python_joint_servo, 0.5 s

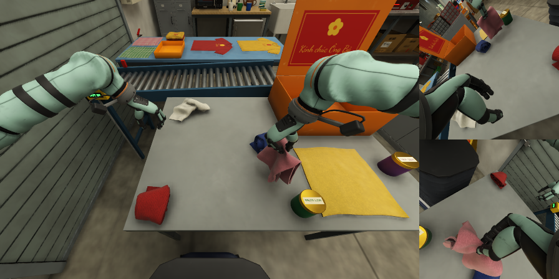R joints 99 79 -71 119 136 -90 -1, 441 -197 152, 0 -37 -93, 1 93 -37, 3, tips 14 21 105, 17 37 103, 3 36 104. L joints 81 67 -52 94 129 -88 -6, 557 199 131, -4 13 -99, -26 96 14, 34, tips 13 -16 104, 18 -62 105, 4 -62 105. Torso joints 149. Base. Head 0 36. Camera 213 0 474, 64 0 -77, 0 -100 0
right.servo_j([1.724, 1.375, -1.233, 2.082, 2.379, -1.572, -0.016])
right.gripper.move(0.003)
right.move_thumb(0.014, 0.021, 0.105)
right.move_index(0.017, 0.037, 0.103)
right.move_middle(0.003, 0.036, 0.104)
left.servo_j([1.407, 1.176, -0.900, 1.646, 2.260, -1.542, -0.101])
left.gripper.move(0.034)
left.move_thumb(0.013, -0.016, 0.104)
left.move_index(0.018, -0.062, 0.105)
left.move_middle(0.004, -0.062, 0.105)
torso.move(0.149)
base.move(0.000, 0.000, 0.000)
head.move(0.001, 0.621)

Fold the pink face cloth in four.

right.servo_j([1.746, 1.379, -1.300, 2.098, 2.340, -1.689, 0.049])
right.gripper.move(0.000)
right.move_thumb(0.019, 0.065, 0.082)
right.move_index(0.013, 0.014, 0.087)
right.move_middle(0.005, 0.025, 0.096)
